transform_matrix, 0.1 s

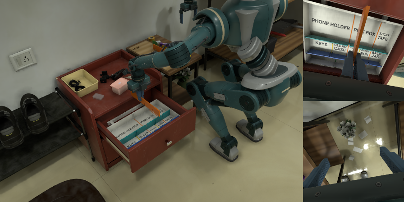R 604 -130 599, -1 0 -100, -1 -100 0, 110. L 176 549 501, 0 -1 -100, 9 -100 1, 4. Base. Camera -805 1071 1386, 66 -40 -64, -56 -83 -7
right matrix: 1.000 -0.005 -0.005 0.604 -0.005 -1.000 -0.003 -0.130 -0.005 0.003 -1.000 0.599; gripper: 0.110
left matrix: 0.996 0.089 0.001 0.176 0.089 -0.996 -0.005 0.549 0.000 0.005 -1.000 0.501; gripper: 0.004
base: 0.000 0.000 0.000

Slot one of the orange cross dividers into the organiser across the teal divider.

right matrix: 1.000 -0.005 -0.006 0.604 -0.005 -1.000 -0.004 -0.130 -0.006 0.004 -1.000 0.598
left matrix: 0.995 0.096 0.001 0.167 0.096 -0.995 -0.001 0.558 0.000 0.001 -1.000 0.444; gripper: 0.000
